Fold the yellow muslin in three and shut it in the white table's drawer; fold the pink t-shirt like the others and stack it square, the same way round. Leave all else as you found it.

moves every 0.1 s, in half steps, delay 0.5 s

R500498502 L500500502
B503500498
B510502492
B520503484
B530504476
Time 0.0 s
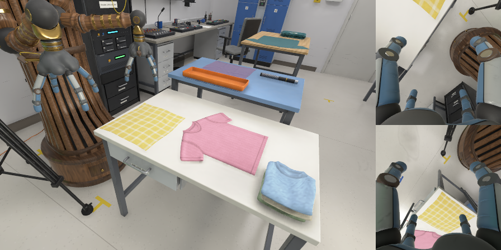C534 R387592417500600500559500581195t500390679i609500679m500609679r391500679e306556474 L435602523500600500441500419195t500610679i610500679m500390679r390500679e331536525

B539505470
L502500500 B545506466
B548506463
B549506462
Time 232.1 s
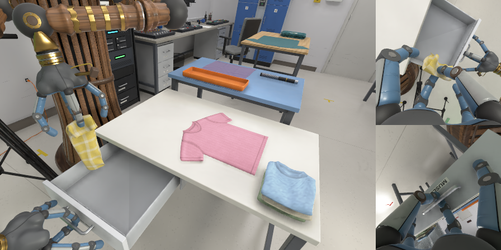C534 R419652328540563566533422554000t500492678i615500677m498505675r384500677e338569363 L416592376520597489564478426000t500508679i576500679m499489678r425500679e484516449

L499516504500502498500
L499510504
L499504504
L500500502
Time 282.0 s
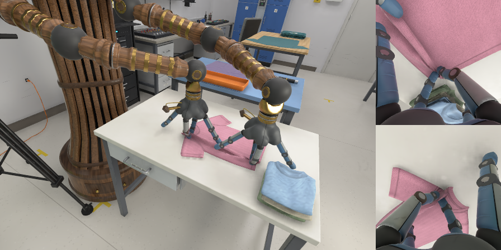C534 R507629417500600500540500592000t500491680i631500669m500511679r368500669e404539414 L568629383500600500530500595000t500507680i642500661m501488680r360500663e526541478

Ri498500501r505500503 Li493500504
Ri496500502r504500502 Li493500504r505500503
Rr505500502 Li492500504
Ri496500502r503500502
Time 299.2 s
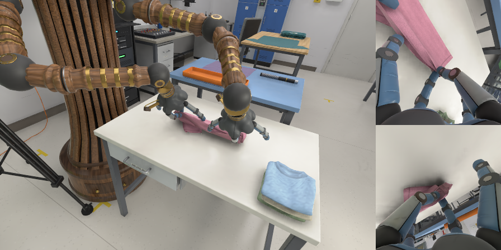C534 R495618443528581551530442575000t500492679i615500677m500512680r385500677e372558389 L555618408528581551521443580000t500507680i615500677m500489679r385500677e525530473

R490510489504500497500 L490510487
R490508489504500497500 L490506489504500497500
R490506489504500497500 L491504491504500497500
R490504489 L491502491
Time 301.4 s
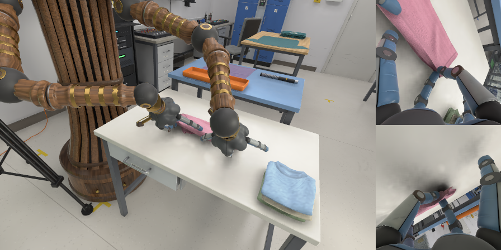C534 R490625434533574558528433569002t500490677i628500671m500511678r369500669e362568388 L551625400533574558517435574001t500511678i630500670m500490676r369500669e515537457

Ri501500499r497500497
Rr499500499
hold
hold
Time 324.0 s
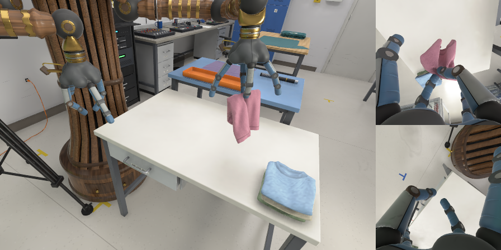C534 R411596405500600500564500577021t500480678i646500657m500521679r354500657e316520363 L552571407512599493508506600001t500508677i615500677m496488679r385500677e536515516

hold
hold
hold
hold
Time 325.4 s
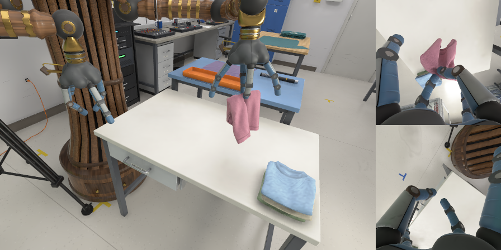C534 R411596405500600500564500577021t500480678i646500657m500521679r354500657e316520363 L552571407512599493508506600001t500508677i615500677m496488679r385500677e536515516

R535490473505502475500
R538490471504502473500
R542490470504502469500
R542490470506504469500e463544507
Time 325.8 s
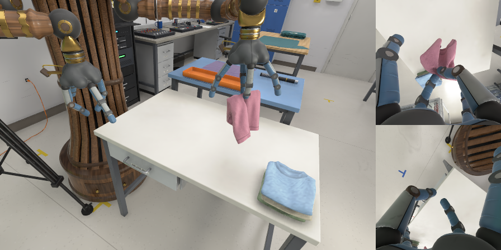C534 R414596404506600501564495577021t500480678i646500657m500521679r354500657e314522363 L552571407512599493508506600001t500508677i615500677m496488679r385500677e536515516

R542490468506504469500e467544509
R544490468504502467500
R544490468504502467500
R544490470506504467500
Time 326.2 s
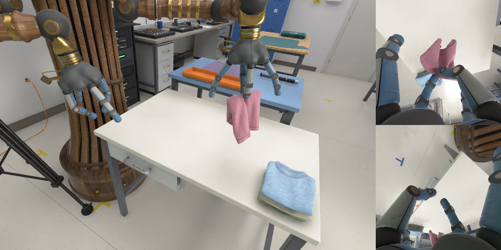C534 R423594397524597504563481576021t500480678i646500657m500521679r354500657e307528364 L552571407512599493508506600001t500508677i615500677m496488679r385500677e536515516

R544490470506504469500
R544490468504504469500
R544490470504504467500e491558519
R544490470506504467500e493558521
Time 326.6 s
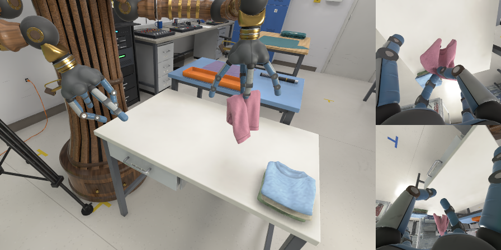C534 R434592390546588508558464573021t500480678i646500657m500521679r354500657e301538365 L552571407512599493508506600001t500508677i615500677m496488679r385500677e536515516

R544490470506502467500
R544492468504504467500
R544492470504504469500
R543492474504502471500
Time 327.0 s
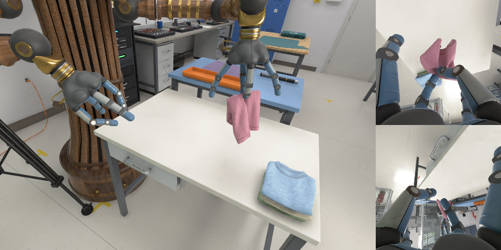C534 R446589383565575510549448570021t500480678i646500657m500521679r354500657e297550369 L552571407512599493508506600001t500508677i615500677m496488679r385500677e536515516

R539492476504502471500
R531492478505504475500
R526494482504504481500
R518496487502502486500e513518508
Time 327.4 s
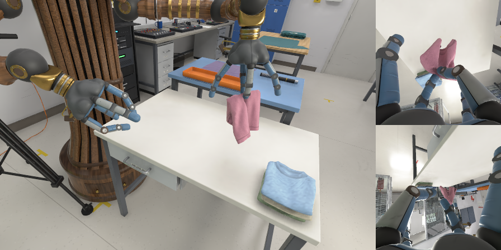C534 R457587376581558511537435567021t500480678i646500657m500521679r354500657e297562373 L552571407512599493508506600001t500508677i615500677m496488679r385500677e536515516

R509496495501502490500
R502498498
hold
R498498502
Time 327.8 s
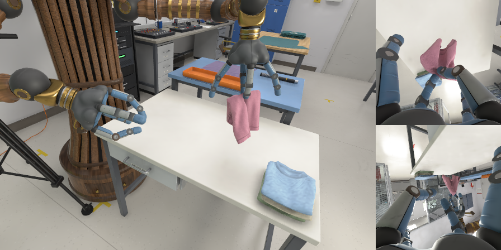C534 R466585370590542512525427564021t500480678i646500657m500521679r354500657e300573378 L552571407512599493508506600001t500508677i615500677m496488679r385500677e536515516

hold
hold
hold
hold
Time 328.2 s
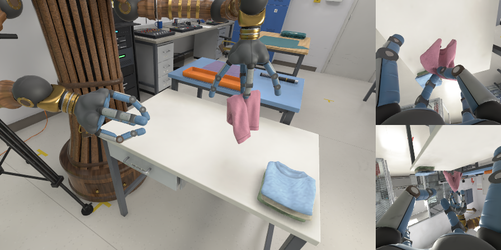C534 R468584369592536511522426563021t500480678i646500657m500521679r354500657e301576379 L552571407512599493508506600001t500508677i615500677m496488679r385500677e536515516

L498496502498502500500
L500496500496502501500
L500498500492504501500
L502498500488506504500
L502498500484506504500
L504498497480508505500
L506496499478510505500
L506498499479510507500
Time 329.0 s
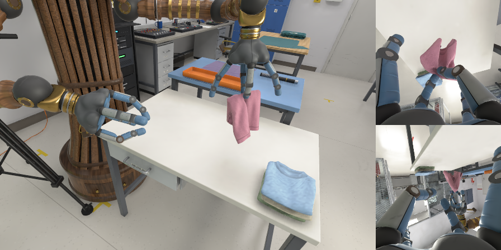C534 R468584369593536511522426563021t500480678i646500657m500521679r354500657e301576379 L552571407512599492509507599001t500508677i615500677m496488679r385500677e536516516

L506498497477510507500
L506498497476510505500
L506498497476510505500
L506498497475512507500
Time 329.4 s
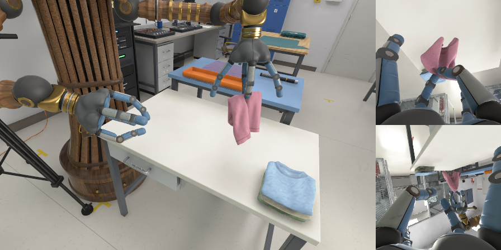C534 R468584369592536511522426563021t500480678i646500657m500521679r354500657e301576379 L553571406508598480513519597001t500508677i615500677m496488679r385500677e536521523

L508500497475512507500e489548526
L508500497477510507500
L506500497476510505500
L506500497475510505500
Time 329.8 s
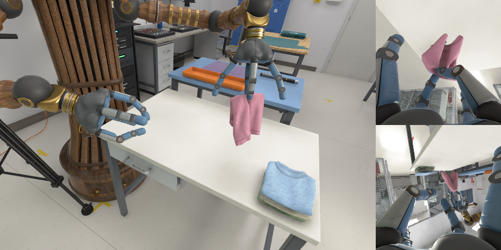C534 R468584369592536511522426563021t500480678i646500657m500521679r354500657e301576379 L555571405501593463520536591001t500508677i615500677m496488679r385500677e535530530

L508498497475510507500
L507498495477510507500
L507500495476510505500
L506500497476510505500
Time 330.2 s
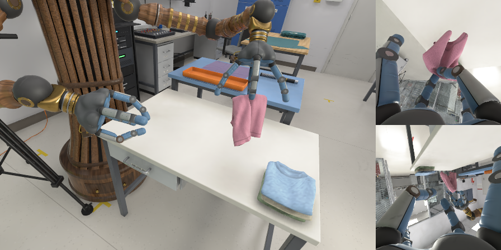C534 R468584369592536511522426563021t500480678i646500657m500521679r354500657e301576379 L557571403493585448525552581001t500508677i615500677m496487679r385500677e533540536

L506500497477510507500
L506500497477510507500
L505500495478510505500
L505500495480510505500e490528485
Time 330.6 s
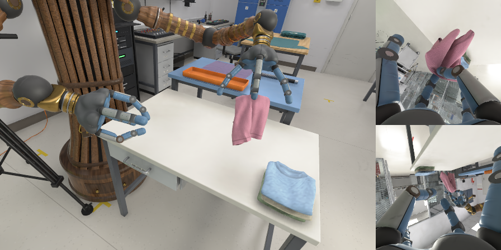C534 R468584369592536511522426563021t500480678i646500657m500521679r354500657e301576379 L559571401484573434528568568000t500507677i615500677m496487679r385500677e530552539

L504500497482508504500
L502498498486504504500
L500496498490502503500
L498498500494502503500
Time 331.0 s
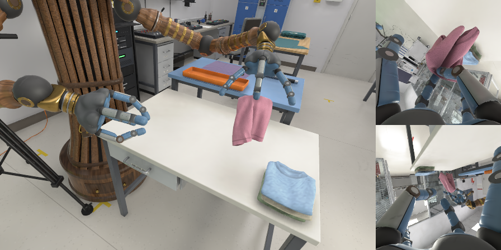C534 R468584369592536511522426563021t500480678i646500657m500521679r354500657e301576379 L560571400475560424529580553000t500507677i615500677m495487679r385500677e526562538

hold
hold
hold
hold
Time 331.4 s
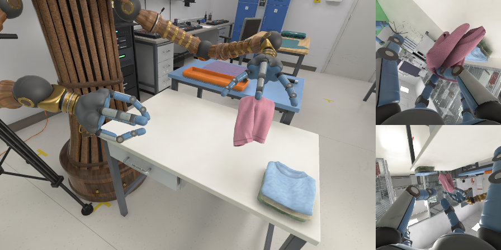C534 R468584369592536511522426563021t500480678i646500657m500521679r354500657e301576379 L562571399468549419530587540000t500507676i615500677m495487679r385500677e524568536

hold
L498496500
hold
hold
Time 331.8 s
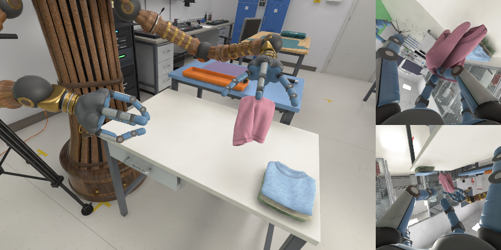C534 R468584369592536511522426563021t500480678i646500657m500521679r354500657e301576379 L562571399467546418529588538000t500507676i615500677m495487679r385500677e523569536

hold
hold
hold
hold
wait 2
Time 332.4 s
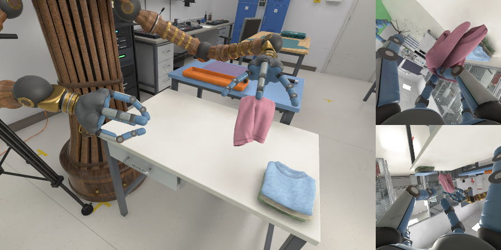C534 R468584369592536511522426563021t500480678i646500657m500521679r354500657e301576379 L562571399467546418529588538000t500507676i615500677m495487679r385500677e523569536

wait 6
L499498504502500498500
L497496508504500497500
L498496514508500497500
L498496518513500494500
L497494525517500492500
L498494529519500491500
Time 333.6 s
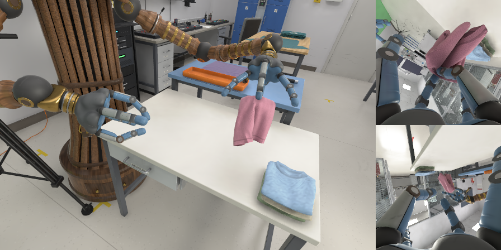C534 R468584369592536511522426563021t500480678i646500657m500521679r354500657e301576379 L562571399467546418529588538000t500507676i615500677m495487679r385500677e523569536

L498494533523500491500e518452512
L499496534525500489500e520444511
L499494536527500488500
L497496537529500488500
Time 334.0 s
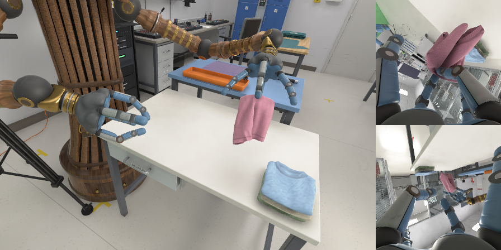C534 R468584369593536511522426563021t500480678i646500657m500521679r354500657e301576379 L562571402469554422532583545000t500507676i615500677m495487679r385500677e524566537

L499496534529500488500
L497496535527500488500
L497496535527500488500
L499496534529500488500e513444494
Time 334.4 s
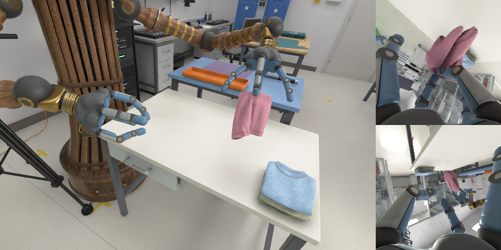C534 R468584369593536511522426563021t500480678i646500657m500521679r354500657e301576380 L562571410474569432538572559000t500507677i615500677m495487679r385500677e528556542

L496496533529500488500e515440488
L498498533529500488500e512448484
L498498531529500488500e510452483
L496498531529500488500e508450485
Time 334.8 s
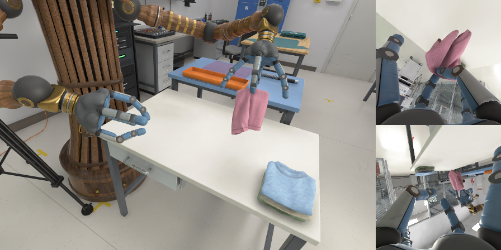C534 R468584369593536511522426563021t500480678i646500657m500521679r354500657e301576380 L562572418481583448543554572000t500507677i615500677m495487679r385500677e530545544

L496498531526500486500
L496500531526500486500
L496502529528500486500
L496504529529500488500
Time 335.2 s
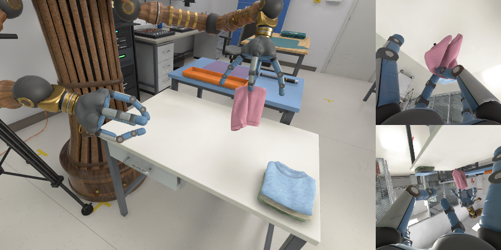C534 R468584369593536511522426563021t500480678i646500657m500521679r354500657e301576379 L563572426489594468547534582000t500508677i615500677m495488679r385500677e533533543

L496506529527500488500
L496508529526500486500e504466471
L496508529528500486500e502446471
L496510529528500486500e500434470
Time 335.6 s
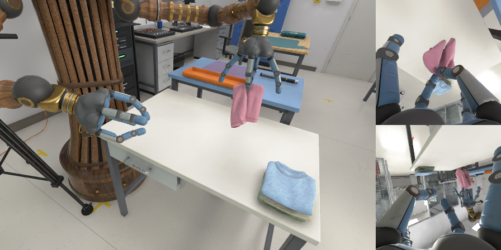C534 R468584369593536511522426563021t500480678i646500657m500521679r354500657e301576379 L563573434499599488549511587000t500508677i615500677m495488679r385500677e534524541

L496510527526500486500e499448466
L496512527526498486500e499456462
L498512527526498486500e496448458
L497510525525500489500e494442452
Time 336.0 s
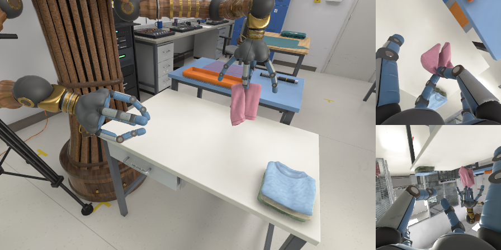C534 R468584369592536511522426563021t500480678i646500657m500521679r354500657e301576379 L563576441508599508549489587000t500508677i615500677m495488678r385500677e535516537

L495510523523500489500e493452450
L497510521521500489500e496474454
L496510517517500492500
L496508513513498494500
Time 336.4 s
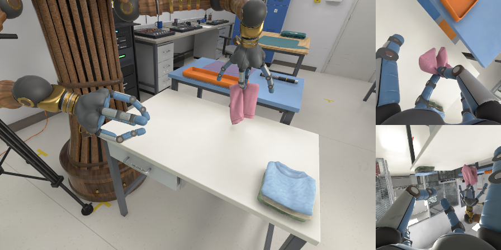C534 R468584369593536511522426563021t500480678i646500657m500521679r354500657e301576379 L563579447518594529546466582000t500508677i615500677m495489678r385500677e535503531

L497504510511498494500
L497500506
hold
L498498502502500500500
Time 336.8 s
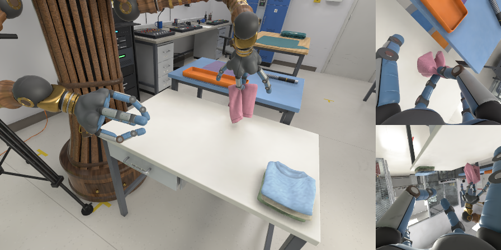C534 R468584369593536511522426563021t500480678i646500657m500521679r354500657e301576379 L563581453526586544542449575000t500509677i615500677m495489678r385500677e533493523

hold
hold
L496496501
hold
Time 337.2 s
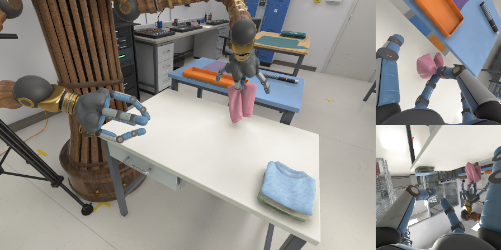C534 R468584369592536511522426563021t500480678i646500657m500521679r354500657e302576379 L563583454528582550540443572000t500509678i615500677m495489678r385500677e533493519

hold
hold
hold
hold
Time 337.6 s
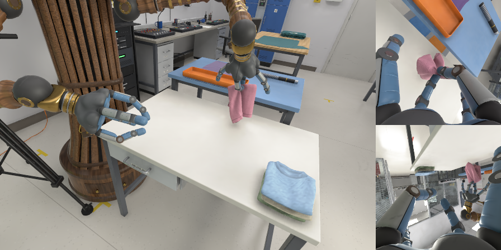C534 R468584369592536511522426563021t500480678i646500657m500521679r354500657e301576379 L563583455528582550540442571000t500509678i615500677m495489678r385500677e533493519

hold
hold
hold
hold
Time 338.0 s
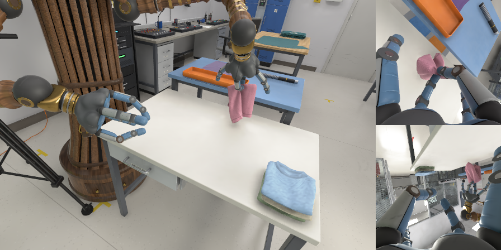C534 R468584369592536511522426563021t500480678i646500657m500521679r354500657e301576379 L563582455528582550540443571000t500509678i615500677m495489678r385500677e533493519

hold
hold
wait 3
L496498499
L495500497
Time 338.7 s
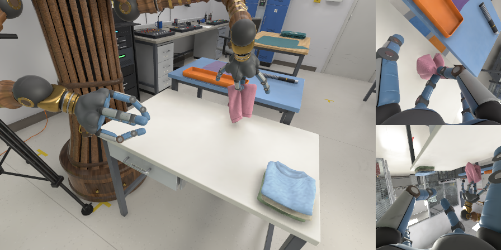C534 R468584369592536511522426563021t500480678i646500657m500521679r354500657e301576379 L563582455528582550540443571000t500509678i615500677m495489678r385500677e533493519

L493504495
L491506491
L488508487
L488508484502500498500
L487510482e497494460
L485512480e492480457
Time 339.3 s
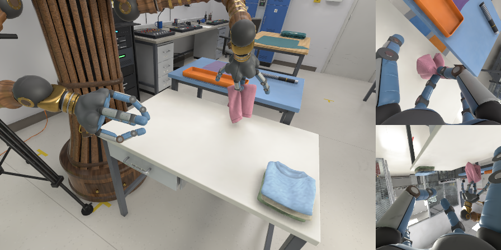C534 R468584369592536511522426563021t500480678i646500657m500521679r354500657e301576379 L563583454528582550540443571000t500509678i615500677m495489678r385500677e533493518

L483512478e495492460
L483514476
L483514476502500498500
L481516476
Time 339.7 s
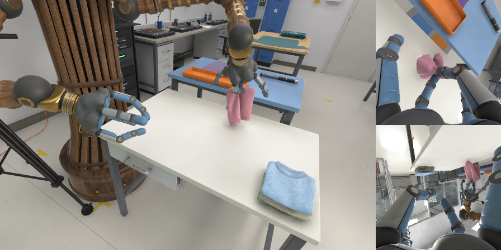C534 R468584369592536511522426563021t500480678i646500657m500521679r354500657e301576379 L561586451528581551540442571000t500509678i615500677m495489678r385500677e534495515

L480514474
L482512474
L483512476502500500500
L480514474
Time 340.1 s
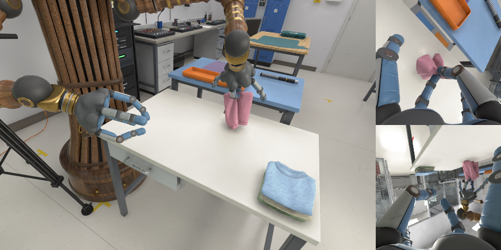C534 R468584369593536511522426563021t500480678i646500657m500521679r354500657e301576379 L558589445529581551539441571000t500509678i615500677m495489678r385500677e533493508

L480514474502502498500
L482512474e492514459
L482512474502500498500e490512457
L480512474
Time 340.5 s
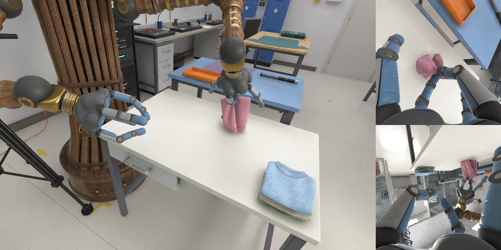C534 R468584369592536511522426563021t500480678i646500657m500521679r354500657e301576379 L554593439529580552539440570000t500509678i615500677m495489678r385500677e533497501

L480514474
L482514474
L483514476502500498500
L482514474
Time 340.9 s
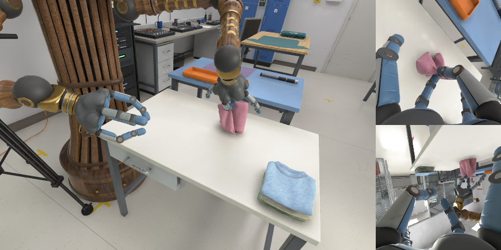C534 R468584369592536511522426563021t500480678i646500657m500521679r354500657e301576379 L550596433530579553539439569000t500509678i615500677m495489678r385500677e532500494

L480514474
L481514476502500500500
L483516476
L482516474502500498500
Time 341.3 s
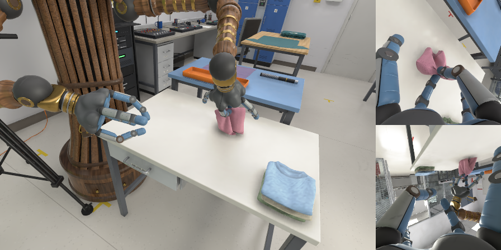C534 R468584369592536511522426563021t500480678i646500657m500521679r354500657e302576379 L547600427531578554538438568000t500509678i615500677m495489678r385500677e530503487

L483516476
L483516476e485518462
L483516476502502498500e483518462
L481518476e483522462
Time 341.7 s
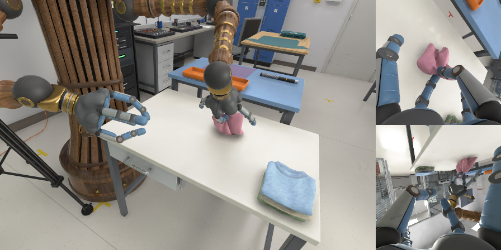C534 R468584369592536511522426563021t500480678i646500657m500521679r354500657e302576379 L543604421531577555538437567000t500509678i615500677m495489678r385500677e528507480

L481518476e483524466
L483516476500500498500e481520464
L483516476502500498500
L483512476
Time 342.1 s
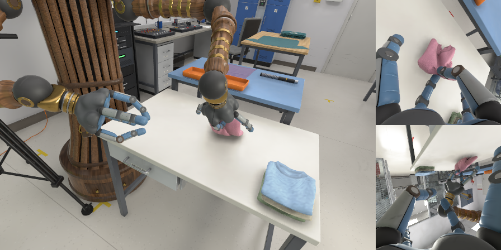C534 R468584369592536511522426563021t500480678i646500657m500521679r354500657e302576379 L540608416532576556537435567000t500509678i615500677m495489678r385500677e526511473

L481516476
L483516476502500500500
L482514474
L482512474
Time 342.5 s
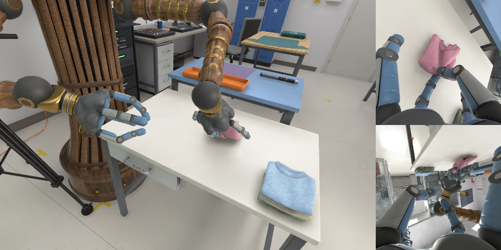C534 R468585369592536511522426563021t500480678i646500657m500521679r354500657e302576379 L537613410533575557537434566000t500509678i615500677m495489678r385500677e522515466

L482512474
L482512474498500498500
L482512474
L482512474
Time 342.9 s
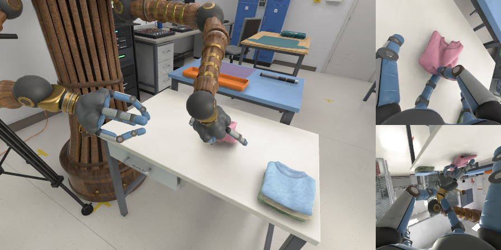C534 R468584369592536511522426563021t500480678i646500657m500521679r354500657e302576379 L533616404533574559537433565000t500509678i615500677m495489678r385500677e518520459

L483510476e471512464
L485508478e471510466
L485508480e476518475
L485508482
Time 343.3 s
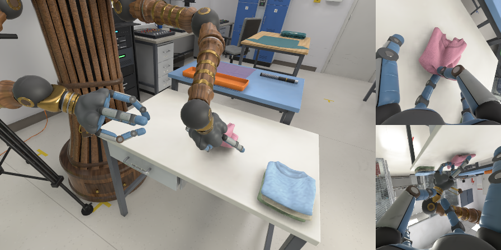C534 R468584369592536511522426563021t500480678i646500657m500521679r354500657e302576379 L530620398533574558536433565000t500509678i615500677m495489678r385500677e514523453

L488506485
L490502489
L493502493
L495500497
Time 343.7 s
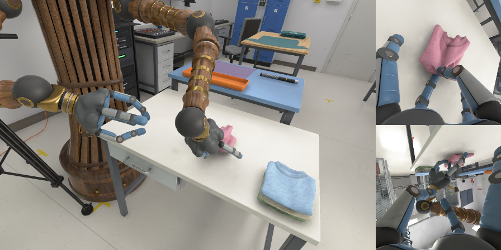C534 R468584369593536511522426563021t500480678i646500657m500521679r354500657e302576379 L527622392533574558536433565000t500509678i615500677m495489678r385500677e509526447

hold
hold
hold
hold
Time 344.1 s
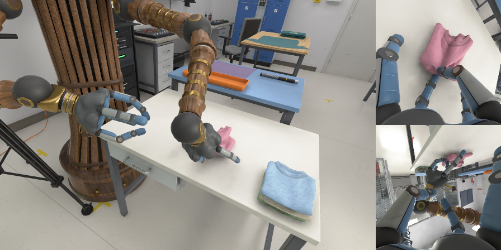C534 R468584369593536511522426563021t500480678i646500657m500521679r354500657e302576379 L525624389533574558536433565000t500509678i615500677m495489678r385500677e506528444

hold
L500498502
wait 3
L498492502
L501486504498500502500
L503478508494500503500
